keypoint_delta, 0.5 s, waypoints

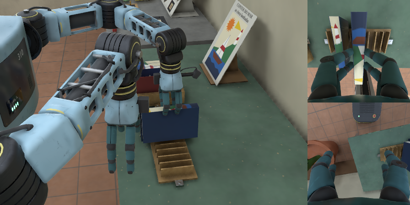R -69 482 571, 0 100 0, 6 0 100, 112, tips 19 -66 131, 19 66 131, -19 66 131, -19 -66 131. L 41 596 884, 0 100 0, 14 0 -99, 19, tips 19 17 129, 19 -18 130, -19 -18 130, -19 18 130. Base. Camera 764, -1 55 84, 100 2 0

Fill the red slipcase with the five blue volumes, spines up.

R499500500502500499502500499 L493402536501499516500499486t500475486i500539474m500540473r500461474 B500500500
